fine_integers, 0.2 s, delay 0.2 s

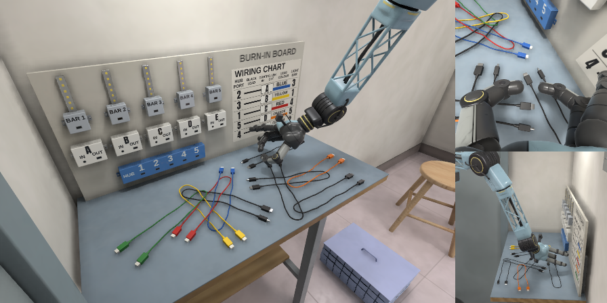R 814 90 54, 22 74 -63, 97 -17 14, 25, tips 0 -26 158, 30 124 157, 0 23 160, -30 122 160. Camera 147 392 505, 83 -22 -51, -27 -96 -3
81370,8958,5428,-18530,-16658,-10165,2539,0,-2555,15773,3034,12419,15715,0,2313,16001,-3034,12182,15957

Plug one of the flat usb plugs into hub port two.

81732,10221,3634,-17893,-17125,-9919,2549,0,-2567,15761,3034,12446,15690,0,2322,15992,-3034,12606,15539
